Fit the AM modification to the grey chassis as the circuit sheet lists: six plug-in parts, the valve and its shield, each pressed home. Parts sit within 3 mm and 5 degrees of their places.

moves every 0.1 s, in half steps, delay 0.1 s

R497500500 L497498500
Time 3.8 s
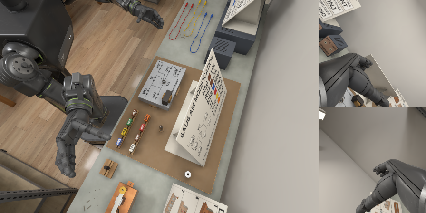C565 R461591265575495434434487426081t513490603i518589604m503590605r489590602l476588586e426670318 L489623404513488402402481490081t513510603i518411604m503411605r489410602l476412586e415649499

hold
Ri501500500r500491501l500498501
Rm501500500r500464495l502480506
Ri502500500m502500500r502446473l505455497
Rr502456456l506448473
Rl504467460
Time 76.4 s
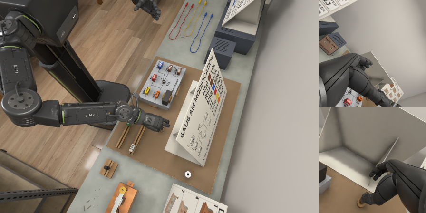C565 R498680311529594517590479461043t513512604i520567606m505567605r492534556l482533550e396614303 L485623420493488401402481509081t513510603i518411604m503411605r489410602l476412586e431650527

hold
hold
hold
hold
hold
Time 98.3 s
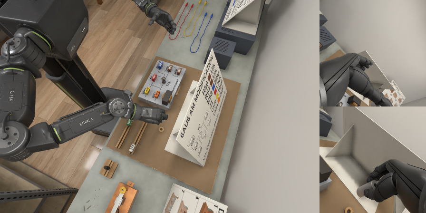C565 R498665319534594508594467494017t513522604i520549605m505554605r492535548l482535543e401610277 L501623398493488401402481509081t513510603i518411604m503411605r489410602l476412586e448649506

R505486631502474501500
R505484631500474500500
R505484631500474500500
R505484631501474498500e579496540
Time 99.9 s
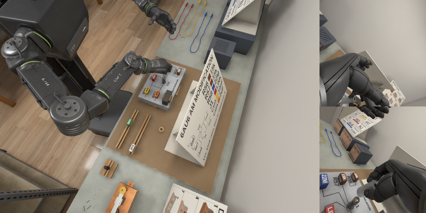C565 R503665373529594518591467523017t512522604i520549605m505554605r491536547l482535543e433612295 L501623399493488401402481509081t513510603i518411604m503411605r489410602l476412586e448649506

hold
R497498497
hold
R497498497
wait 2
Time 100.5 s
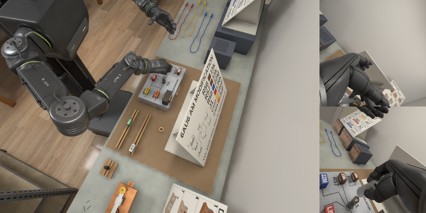C565 R503665373529594518591467523017t512522604i520549605m505554605r491536547l482535543e433612295 L501623399493488401402481509081t513510603i518411604m503411605r489410602l476412586e448649506

R499496502492500506500
R498494506481500513500
R499494510474500517500
R499496510472500518500e536442541
R499498510476500516500e531450540
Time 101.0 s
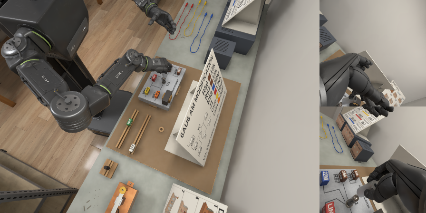C565 R503664373522597508594476526017t512522604i520549605m505554605r491536547l482535543e438605299 L501623398493488401402481509081t513510603i518411604m503411605r489410602l476412586e448649506

R499498507478500513500e527464536
R497498503487500509500
hold
hold
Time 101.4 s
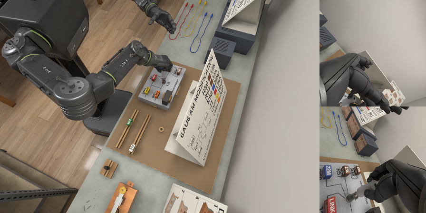C565 R503664374515599497595486528017t512522604i520549605m505554605r491536547l482535543e441600304 L501623399493488401402481509081t513510603i518411604m503411605r489410602l476412586e447649506

hold
hold
R497504500498500499500
R497512500
R497532500497500500500
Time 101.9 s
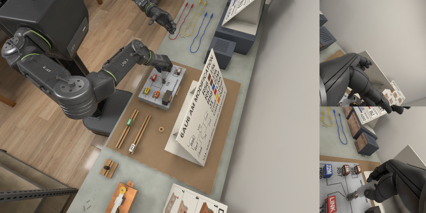C565 R502665374515599496595487529017t512522604i520549605m505554605r491536547l482535543e441601304 L501623399493488401402481509081t513510603i518411604m503411605r489410602l476412586e447649506

R500550500497500503500
R503558500498500506500
R503554500e512526513
R502540501
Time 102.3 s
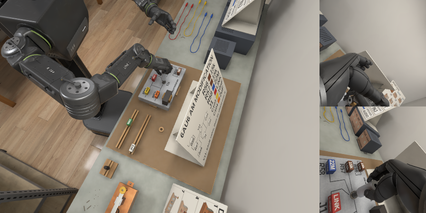C565 R503673374513599495595489529017t512522604i520549605m505554605r491536547l482535543e443606306 L501623399493488401402481509081t513510603i518411604m503411605r489410602l476412586e447649506

R497526500
R496512499500500500500
R494506498
R494502498501500498500
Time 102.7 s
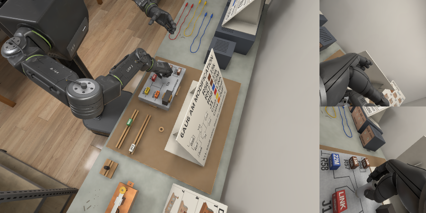C565 R503678374512599495595490529017t512521604i520549605m505554605r491536547l482535543e444608306 L501623399493488401402481509081t513510603i518411604m503411605r489410602l476412586e447649506

R491502498501500496500
R493502499i500498500m500492497
R496504499502500494500
R498504499
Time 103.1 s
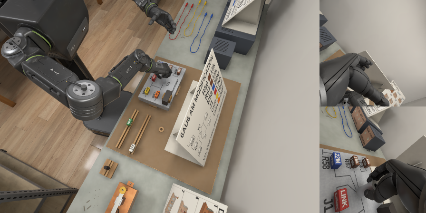C565 R502678374514599495595488529017t512521604i520549605m505554605r491536547l482535543e443609306 L501623399493488401402481509081t513510603i518411604m503411605r489410602l476412586e447649506

hold
hold
hold
R497498500t500505499i499499499m500496498
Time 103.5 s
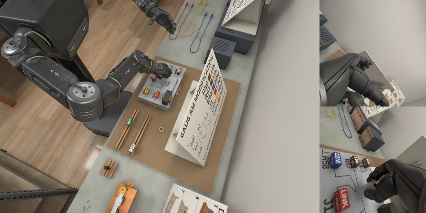C565 R502679374515599496595486529017t512521604i520549605m505554605r491536547l482535543e443610305 L501623399493488401402481509081t513510603i518411604m503411605r489410602l476412586e447649506

R497494500t500501500i500499500m500499500
R497484500503500500500t500499500i500501500m500501500
R496472499504500501500t500499500i500502500m500502500
R490462494507498501500t500498500i500503500m500502500
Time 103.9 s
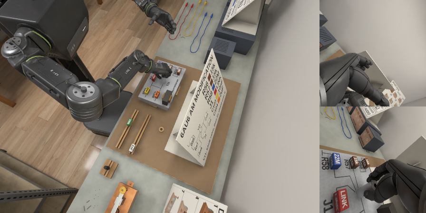C565 R502677374515599497595486528021t512519604i520550605m505555605r491536547l482535543e442609305 L501623399493488401402481509081t513510603i518411604m503411605r489410602l476412586e447649506

R482458490509498502500t500497500i500504500m500503500
R472470484509498502500t500492500i500513500m500508500r500498502l500500502
R465486483509500502500t500490500i500516500m500511500r500499502l500499503
R468502485t501494500r500498505l500499505
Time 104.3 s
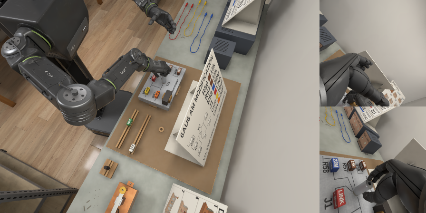C565 R498671372514599502595486529037t512513604i520561605m505563605r491535549l482534544e438606300 L501623399493488401402481509081t513510603i518411604m503411605r489410602l476412586e447649506

R478512489r500500504e489502488
R488516495r500500502e495504493
R494516498r500500502l500500501
R497520500l500500501
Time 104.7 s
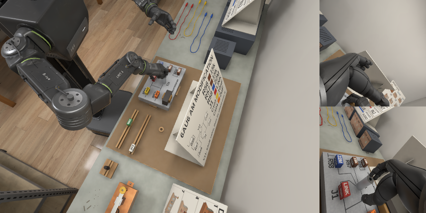C565 R496674371514599503595486528045t513510604i520568605m506568605r491535552l481534548e437608298 L501623399493488401402481509081t513510603i518411604m503411605r489410602l476412586e448649506

R498524499
R498526499r500500502
R498528499l501500501
R500528497
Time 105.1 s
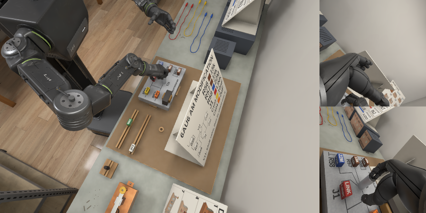C565 R496675371516599504595484528046t513510604i520569605m505569604r491534555l481534549e437610298 L501623399493488401402482509081t513510603i518411604m503411605r489410602l476412586e448649506

Ri500498500m500498501
R498512499i500498501m500498502r500499500l500499501
R498496499
R498486499
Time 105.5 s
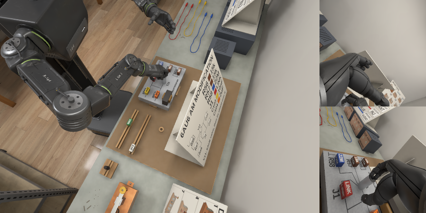C565 R496675371516599504595484528045t513510604i520568605m505568605r491534555l482533550e436610298 L501623399493488401402481509081t513510603i518411604m503411605r489410602l476412586e448650506

R498480499m500499502
R496480499
Ri500501499m500501499
R494494500i500501500
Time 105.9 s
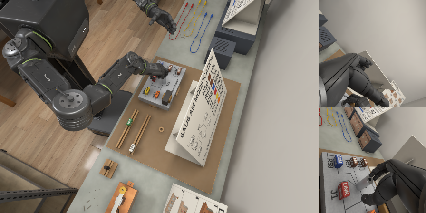C565 R496672371514599503595486528044t513510604i520567605m505567606r491533555l482533550e436607298 L501623399493488401402481509081t513510603i518411604m503411605r489410602l476412586e448650506

Ri500501500
hold
R497496500t500498500i500503500m500503500e502492501
R497480500t500492500i500508500m500508500e498484499
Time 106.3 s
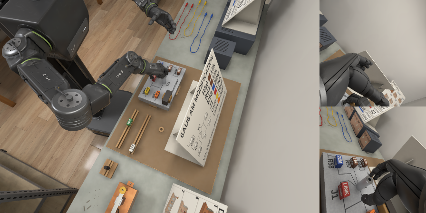C565 R496672371514599503595486528046t513510604i520568605m505568605r491533555l482533550e436607298 L501623399493488401402481509081t513510603i518411604m503411605r489410602l476412586e448649506

R493462499t500487500i500514500m500513500e494470495
R481442497t500483500i500516500m500517500e487462491
R466432494t500486499m500515500e476456482
R438436489i500508499m500509500e464462474
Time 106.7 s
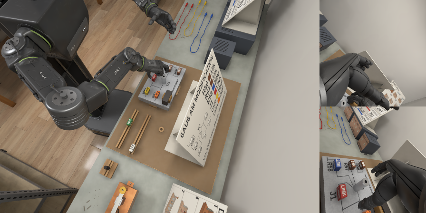C565 R493664370514599503595486528081t513493604i520586605m505586606r491533555l482533550e434601296 L501623399493488401402481509081t513510603i518411604m503411605r489410602l476412586e447649506

R417450486e453472462
R411468484e454484465
R422482486e459492467
R450492491e476496482
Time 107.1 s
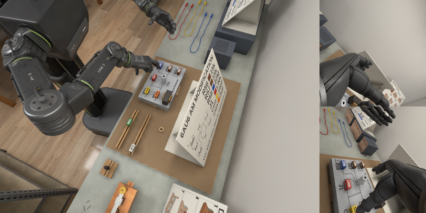C565 R480657368514599504595485528081t513490603i520588605m505589605r491533555l482533550e427598291 L501623399493488401402481509081t513510603i518411604m503411605r489410602l476412586e448649506

hold
hold
hold
hold
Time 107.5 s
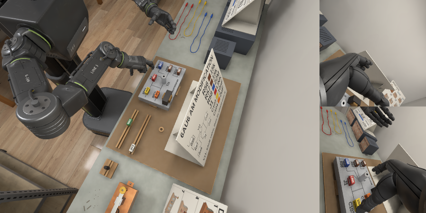C565 R477657368514599503595486528081t513490603i520588605m505589605r491533555l482533550e425597290 L501623399493488401402481509081t513510603i518411604m503411605r489410602l476412586e448649506

hold
hold
hold
hold
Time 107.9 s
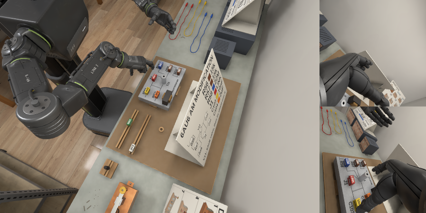C565 R477657368514599503595486528081t513490603i520588605m505589605r491533555l482533550e425597290 L501623399493488401402481509081t513510603i518411604m503411605r489410602l476412586e448649506

hold
hold
hold
hold
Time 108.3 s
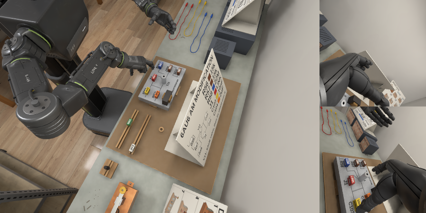C565 R477657368514599503595486528081t513490603i520588605m505589605r491533555l482533550e425597290 L501623399493488401402481509081t513510603i518411604m503411605r489410602l476412586e448649506

done
